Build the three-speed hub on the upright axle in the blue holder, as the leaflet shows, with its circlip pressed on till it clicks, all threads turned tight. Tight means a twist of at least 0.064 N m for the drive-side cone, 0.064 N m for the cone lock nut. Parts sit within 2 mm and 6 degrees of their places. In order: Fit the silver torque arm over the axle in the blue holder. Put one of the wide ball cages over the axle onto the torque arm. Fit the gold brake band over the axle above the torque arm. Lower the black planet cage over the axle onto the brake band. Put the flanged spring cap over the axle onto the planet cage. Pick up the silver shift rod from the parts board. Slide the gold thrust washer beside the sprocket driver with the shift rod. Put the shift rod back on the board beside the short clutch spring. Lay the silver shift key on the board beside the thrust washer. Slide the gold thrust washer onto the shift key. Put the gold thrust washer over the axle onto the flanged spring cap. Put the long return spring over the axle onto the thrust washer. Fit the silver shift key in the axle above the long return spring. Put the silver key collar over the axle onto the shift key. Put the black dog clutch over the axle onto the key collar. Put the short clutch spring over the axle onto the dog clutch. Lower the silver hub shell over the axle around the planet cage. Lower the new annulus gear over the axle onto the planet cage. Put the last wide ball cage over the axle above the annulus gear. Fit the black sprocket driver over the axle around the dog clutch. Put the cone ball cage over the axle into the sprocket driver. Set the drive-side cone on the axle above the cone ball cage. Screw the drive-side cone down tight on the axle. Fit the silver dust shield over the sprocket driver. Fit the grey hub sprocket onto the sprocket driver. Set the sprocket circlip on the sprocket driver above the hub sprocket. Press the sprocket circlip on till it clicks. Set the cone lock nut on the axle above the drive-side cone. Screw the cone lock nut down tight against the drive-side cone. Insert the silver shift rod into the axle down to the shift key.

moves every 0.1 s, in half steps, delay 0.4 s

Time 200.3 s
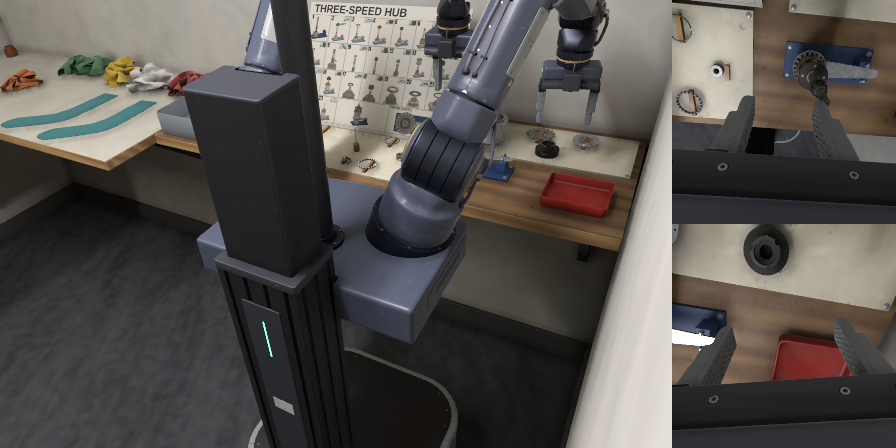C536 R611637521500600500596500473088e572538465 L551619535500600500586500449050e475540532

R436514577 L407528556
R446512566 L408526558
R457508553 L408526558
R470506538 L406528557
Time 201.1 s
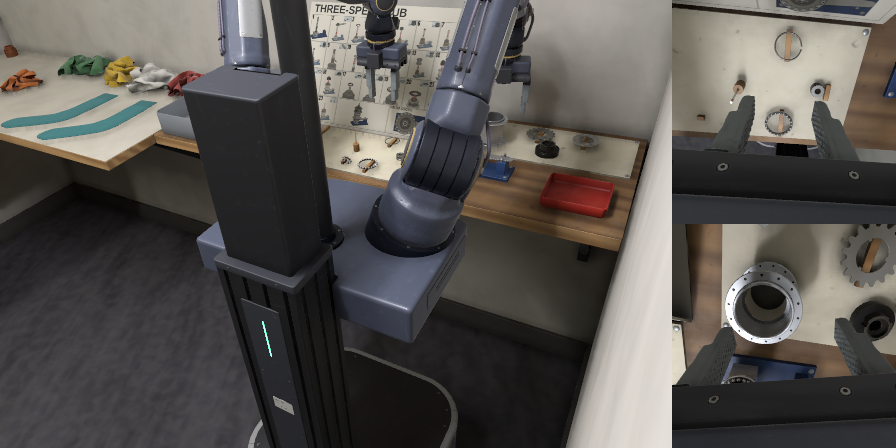C536 R586643552500600500596500472088e564546487 L514630559501600500586499449050e447536535

L409528555
L406528557
L407528559e470514515
L410526557e471516517
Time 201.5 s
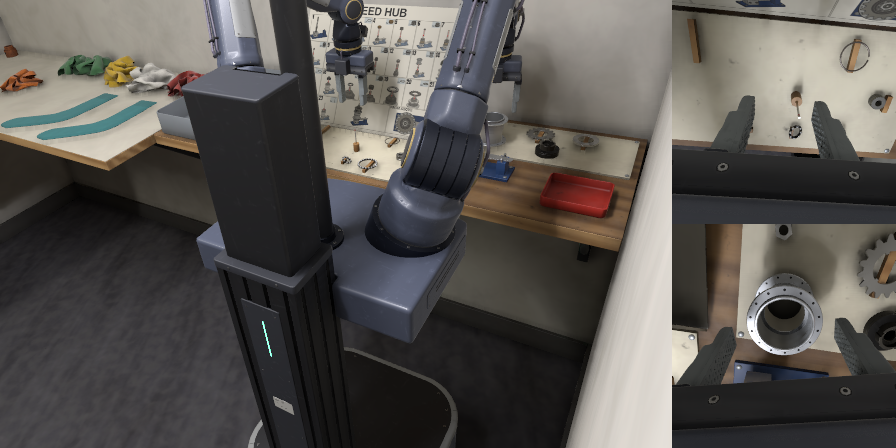C536 R584643556500600500596500473088e563547489 L495636571501600500586499449050e438536535

L415526553
L426522544
L439518535
L460510523
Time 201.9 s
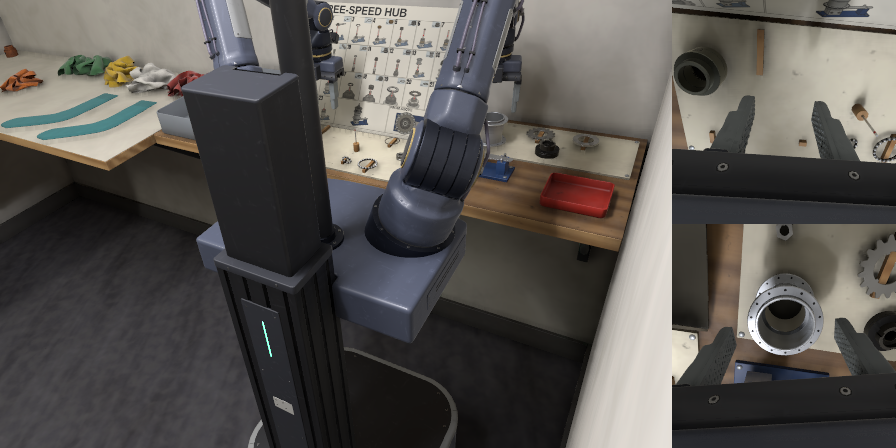C536 R584643556500600500596500473088e563547489 L476642582501600500586499449050e432538536

L474506515
hold
L496500500
hold
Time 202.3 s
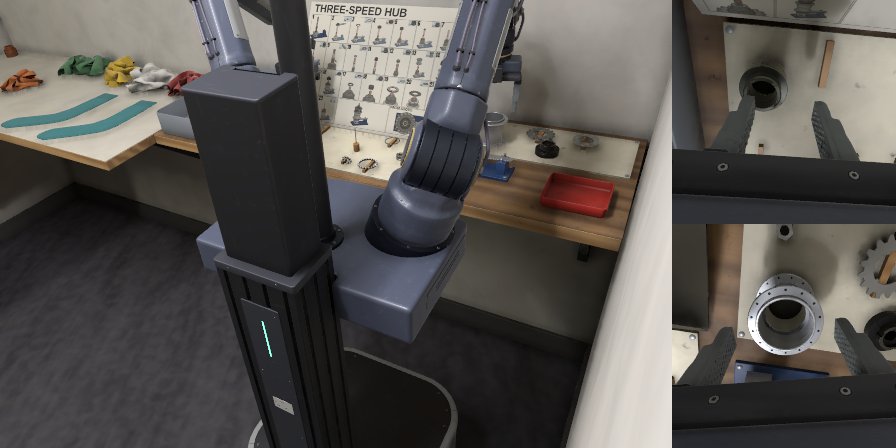C536 R584643556500600500596500473088e563547489 L461647592501600500586499449050e427541539

hold
hold
hold
R503500496 L503498496
L504498495
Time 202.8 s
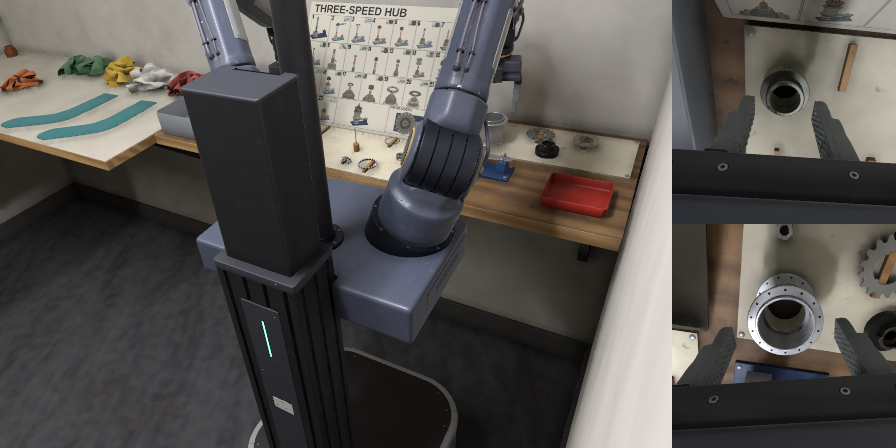C536 R584643556500600500596500473088e563547489 L457648594500600500586500449050e427541540

hold
R501498497
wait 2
R501506497
R500512496
